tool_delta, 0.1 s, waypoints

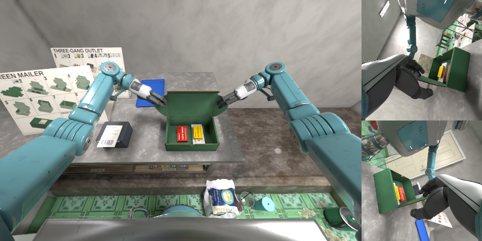R 198 377 407, -57 81 13, -70 -41 -59, 50, tips 15 14 124, 21 79 126, 4 80 125. L -101 376 410, 58 81 13, -70 41 58, 50, tips 15 -14 124, 21 -79 125, 4 -79 125. Base. Head 0 50. Camera 1391, 0 77 64, 100 0 0

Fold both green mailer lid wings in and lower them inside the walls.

R500500499500501501501t500501500i500499500m500500500 L501500500500500499499t500498500i500501500m500501500 B500500500 E501501
